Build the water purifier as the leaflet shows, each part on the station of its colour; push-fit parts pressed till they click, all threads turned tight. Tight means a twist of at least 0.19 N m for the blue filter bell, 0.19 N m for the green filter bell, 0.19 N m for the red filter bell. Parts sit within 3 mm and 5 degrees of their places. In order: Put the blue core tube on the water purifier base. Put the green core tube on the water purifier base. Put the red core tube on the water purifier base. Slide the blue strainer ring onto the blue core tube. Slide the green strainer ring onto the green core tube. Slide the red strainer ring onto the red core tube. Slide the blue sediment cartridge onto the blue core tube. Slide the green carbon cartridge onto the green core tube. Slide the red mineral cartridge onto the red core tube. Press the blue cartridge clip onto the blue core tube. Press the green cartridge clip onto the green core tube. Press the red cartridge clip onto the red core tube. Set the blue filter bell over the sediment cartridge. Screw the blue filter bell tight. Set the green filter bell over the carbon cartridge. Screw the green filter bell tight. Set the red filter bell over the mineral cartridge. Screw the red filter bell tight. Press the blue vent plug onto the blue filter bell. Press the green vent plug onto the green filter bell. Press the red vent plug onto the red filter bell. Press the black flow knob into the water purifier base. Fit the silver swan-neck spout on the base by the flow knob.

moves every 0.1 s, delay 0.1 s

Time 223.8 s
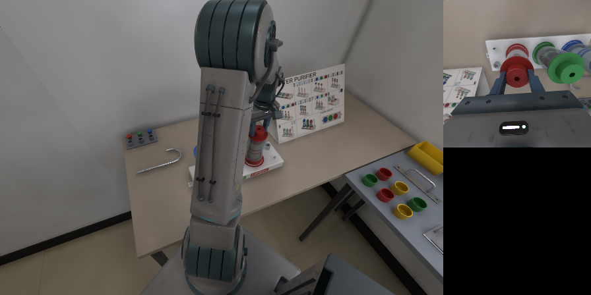C549 R535641391500600501405501469045e505532325 E448549

R500500500500559501500
R500500500500559501500
R500500500500559501500
R500500500501559501500
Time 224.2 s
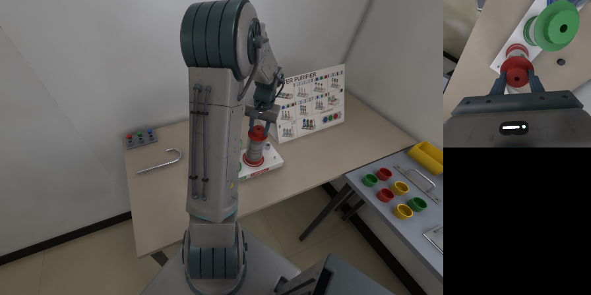C549 R535641391500600501413500550045e500532327 E448549

R499499500501559501500
R500499500501559501500e491502503
R500499500501559501500
R500499500501559501500
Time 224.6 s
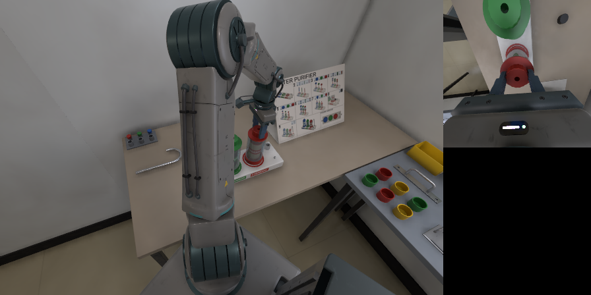C549 R535641391500600501488499599045e494534330 E448549

R500499500501559501500
R500499500501559500500
R500499500501559500500
R500499500501559500500
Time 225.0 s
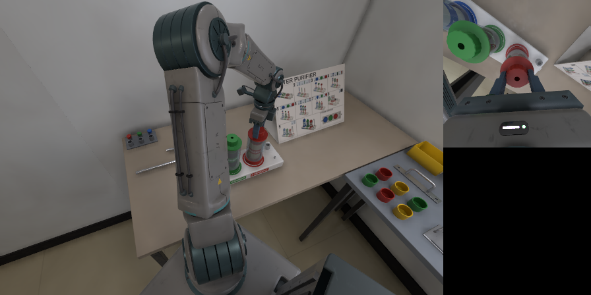C549 R535641391500600501566500575045e487536333 E448549

R500499500501558500500
R500499500501555500500
R500499500501536500500
hold
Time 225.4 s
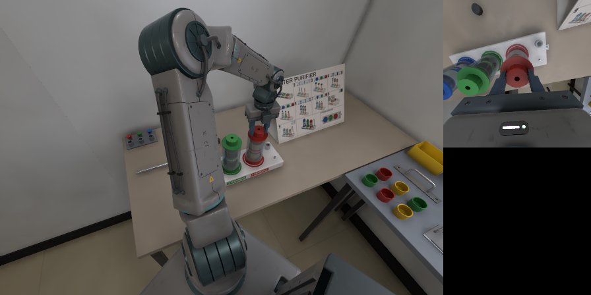C549 R535641391500600501599500517045e482539335 E448549

R500498500500502500500
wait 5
R500497500
hold
hold
R500497500500500500517
hold
hold
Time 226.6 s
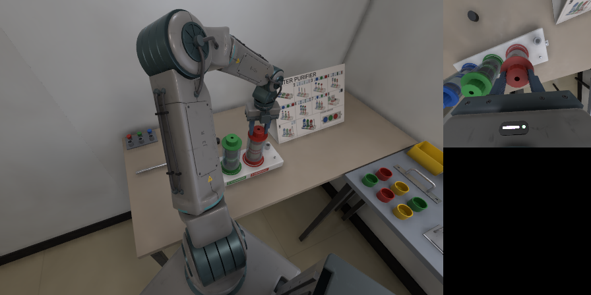C549 R535641391500600501599500512048e481539336 E448549

hold
R499500500500488500500
R499500500500467500500
R500500499500451500500
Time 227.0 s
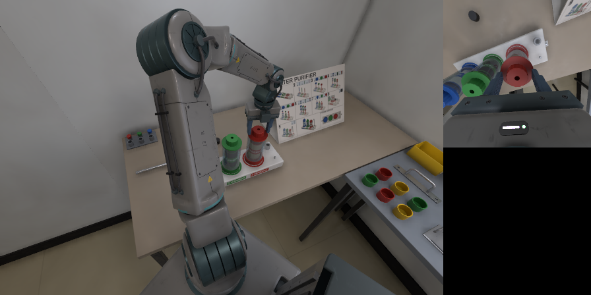C549 R535641391500600501598500517062e481539335 E448549

R501500500500445500500
R500500500500444500500
R500500500500444499500
R500500500501445499500
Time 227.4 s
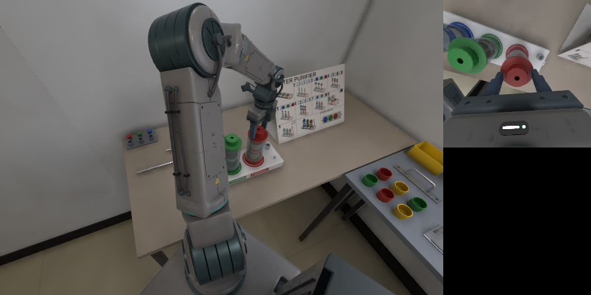C549 R535641391500600501554499584062e490535331 E448549

R500500500500445500500
R500499500500444500500
R500500500500444500500
R500500499500444500500
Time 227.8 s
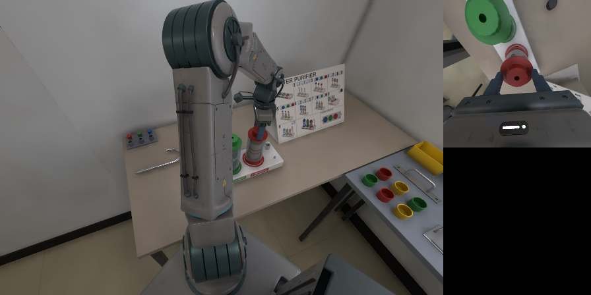C549 R535641391500600502478498598062e495533328 E448549

R500500499500444500500
R500500500500444499500
R500500500500445499500
R500500500500445500500
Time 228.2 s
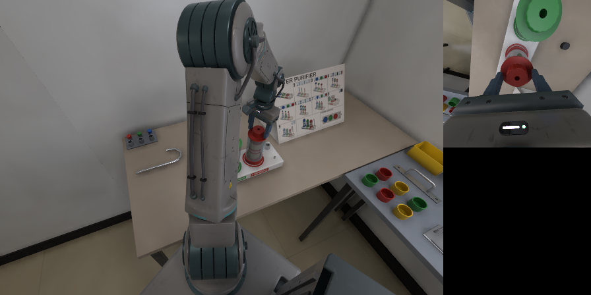C549 R535641391500600501421499561062e499532327 E448549

R500500500500444500500
R500500500500444500500
R499500500500444499500
R500500500500444499500
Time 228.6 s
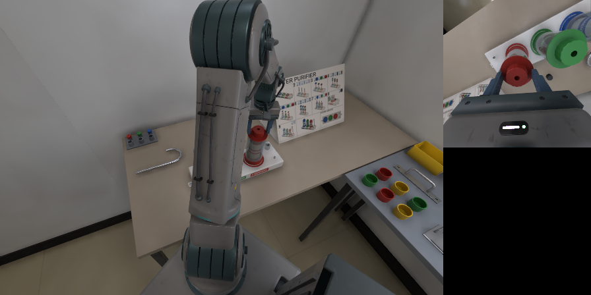C549 R535641391500600501401500488062e504532325 E448549

R500500500500444500500
R500500500500445500500
R500499500500445500500
R500499500500444499500
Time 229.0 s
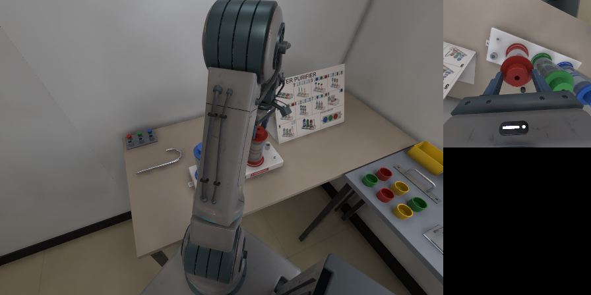C549 R535641391500600501439501421062e508531324 E448549

R500500500500444499500
R500500500500456500500
R500500500500477500500
hold
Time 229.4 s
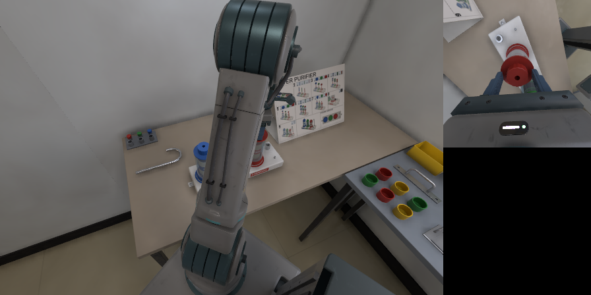C549 R535641391500600501508501400062e511531322 E448549

hold
R500500500500500500478
hold
hold
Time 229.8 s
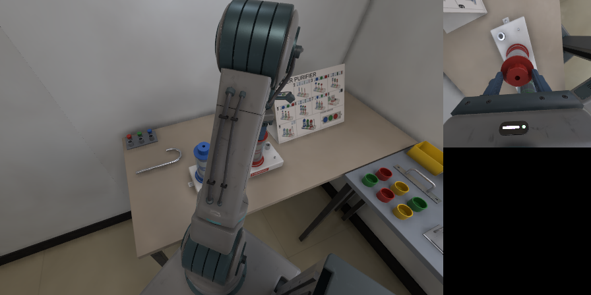C549 R535641391500600501514501401060e512531322 E448549

hold
R499500500500513500500
R499500500500535501494
R500500500500552501500
